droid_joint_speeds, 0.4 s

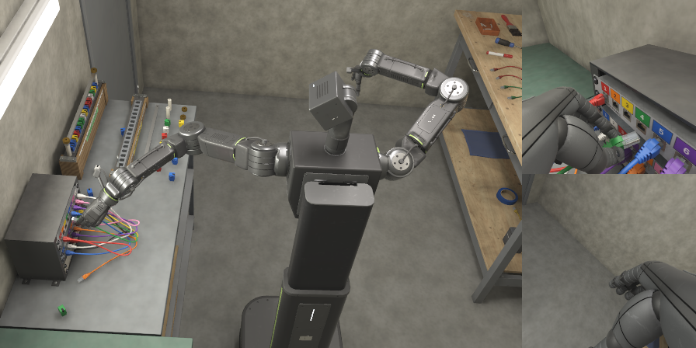R joints 127 44 -113 108 82 -69 65, 545 -159 354, 0 0 -100, 100 0 0, 81, tips 13 -10 103, 18 89 104, 3 90 105, -11 90 102, -24 88 86. L joints 66 42 109 94 -53 -40 25, -9 789 166, 15 58 -80, 95 -31 -4, 2, tips 11 -28 104, 14 -49 106, 6 -38 53, -8 -36 47, -18 -35 43. Torso joints 813. Base. Camera -1159 343 1588, 70 -7 -71, -2 -100 8

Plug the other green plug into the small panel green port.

[0.00, 0.00, 0.00, 0.01, 0.00, 0.00, 0.00, 0.00, 0.000, 0.000, 0.000, 0.000, 0.000, 0.000, 0.000, 0.000, 0.000, 0.000, 0.000, 0.000, 0.000, 0.000, 0.000, 0.12, 0.02, -0.02, -0.17, -0.68, 0.19, 0.71, 1.00, 0.001, 0.010, 0.007, -0.002, -0.012, 0.008, 0.000, 0.000, 0.000, 0.000, 0.000, 0.000, 0.000, 0.000, 0.000, 0.000, 0.000, 0.000, 0.000]
